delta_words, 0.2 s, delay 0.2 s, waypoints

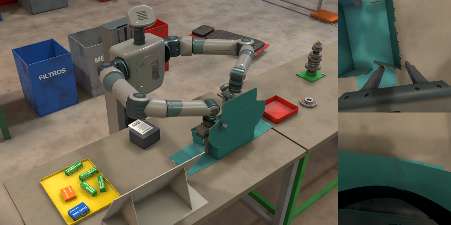R 185 1247 1441, 0 100 0, -79 0 -61, 2. L 319 1218 1683, -10 99 -9, -63 0 78, 75. Base. Camera 1266, 0 57 82, 100 1 0

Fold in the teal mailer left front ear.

R left 2 down 12 near 2 tipaway 1 close 2 L left 25 down 1 near 18 tipaway 0 close 52 B500500500
